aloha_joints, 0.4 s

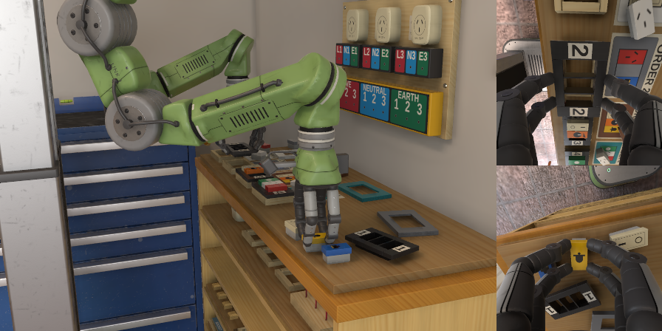R joints 31 -22 32 98 127 138 16, 342 -355 45, 0 0 -100, 17 98 0, 17, tips 19 -17 146, 18 17 146, -18 17 146, -18 -17 146. L joints 0 -27 40 100 121 148 -60, 375 196 77, 0 -1 -100, 100 -1 0, 59, tips 18 37 146, 18 -38 147, -18 -38 146, -18 38 146. Torso joints 824. Base. Camera -22 -1155 391, 29 92 -25, 95 -30 -2
[0.004, -0.466, 0.697, 1.738, 2.104, 2.579, -1.053, 0.47, 0.018, 0.037, 0.146, 0.018, -0.038, 0.147, -0.018, -0.038, 0.146, -0.018, 0.038, 0.146, 0.542, -0.379, 0.553, 1.719, 2.219, 2.417, 0.282, 0.14, 0.019, -0.017, 0.146, 0.018, 0.017, 0.146, -0.018, 0.017, 0.146, -0.018, -0.017, 0.146, 0.824, 0.000, 0.000, 0.000]

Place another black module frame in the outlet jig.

[0.008, -0.467, 0.693, 1.739, 2.104, 2.572, -1.050, 0.35, 0.018, 0.028, 0.145, 0.018, -0.024, 0.145, -0.018, -0.024, 0.145, -0.018, 0.024, 0.145, 0.542, -0.380, 0.553, 1.719, 2.218, 2.417, 0.282, 0.02, 0.019, -0.008, 0.143, 0.019, 0.004, 0.141, -0.017, 0.005, 0.142, -0.017, -0.005, 0.142, 0.824, 0.000, 0.000, 0.000]
